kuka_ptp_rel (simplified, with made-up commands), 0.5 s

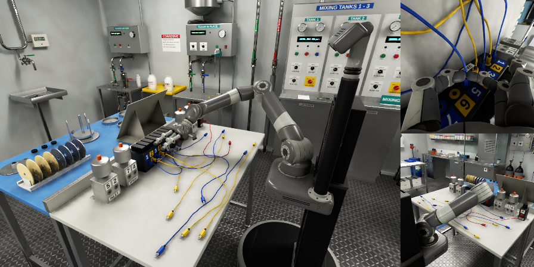R joints 50 54 70 96 -17 43 -90, 701 157 51, 27 71 -65, 4 66 75, 0, tips 0 -15 158, 30 95 176, 0 8 160, -30 95 176. Torso joints 599. Base. Camera 48 1048 668, 41 -81 -42, -90 -45 -2

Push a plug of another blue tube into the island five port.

PTP_REL {A1 1.60, A2 -0.91, A3 1.01, A4 2.25, A5 0.58, A6 -0.93, A7 0.32}
GRIP(22.3)
SET_thumb({thumb_x 0.0, thumb_y -15.3, thumb_z 3.0})
SET_index({index_x 0.0, index_y 28.5, index_z -18.7})
SET_middle({middle_x 0.0, middle_y 23.1, middle_z 4.4})
SET_ring({ring_x 0.0, ring_y 24.8, ring_z -15.3})
SET_base({forward 0.3, left 0.0, turn_left -0.04})
